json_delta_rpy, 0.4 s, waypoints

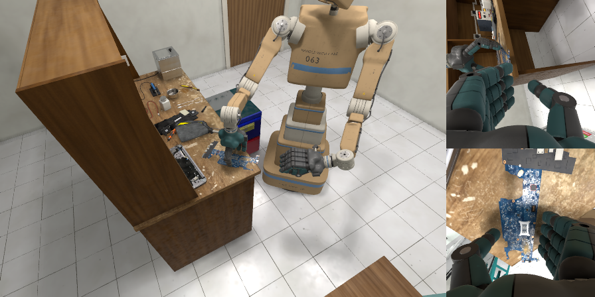R 623 -348 45, -1 1 -100, -100 2 1, 90, tips 0 -60 180, 43 56 184, 14 56 184, -14 56 184, -43 56 184. L 608 -75 14, 12 -93 -35, -5 35 -93, 31, tips 0 30 180, 43 -27 183, 14 -27 183, -14 -27 183, -43 -27 183. Camera 1354 -89 953, -62 -26 -74, -32 95 -7

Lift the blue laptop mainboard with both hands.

{"right": {"position": {"x": 4.1, "y": -54.2, "z": -0.2}, "rotation": {"roll": -0.1, "pitch": 0.4, "yaw": -0.4}, "grip": 0.58, "thumb": {"thumb_x": 0.0, "thumb_y": -0.7, "thumb_z": -0.1}, "index": {"index_x": 0.0, "index_y": 0.4, "index_z": 0.0}, "middle": {"middle_x": 0.0, "middle_y": 0.4, "middle_z": 0.0}, "ring": {"ring_x": 0.0, "ring_y": 0.4, "ring_z": 0.0}, "little": {"little_x": 0.0, "little_y": 0.4, "little_z": 0.0}}, "left": {"position": {"x": 8.5, "y": -35.2, "z": -8.0}, "rotation": {"roll": 3.3, "pitch": 0.2, "yaw": -1.6}, "grip": 0.19, "thumb": {"thumb_x": 0.0, "thumb_y": -0.6, "thumb_z": -0.2}, "index": {"index_x": 0.0, "index_y": -0.1, "index_z": -0.1}, "middle": {"middle_x": 0.0, "middle_y": -0.1, "middle_z": -0.1}, "ring": {"ring_x": 0.0, "ring_y": -0.1, "ring_z": -0.1}, "little": {"little_x": 0.0, "little_y": -0.1, "little_z": -0.1}}}
